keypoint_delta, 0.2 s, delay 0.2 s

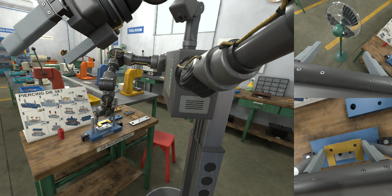R -273 447 871, -25 94 24, 68 0 73, 93. L -169 6 255, -80 60 -3, 8 15 99, 110. Base. Camera 536, 2 29 96, 100 -6 0

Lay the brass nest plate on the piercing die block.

R500508500507500506493500492 L500500500
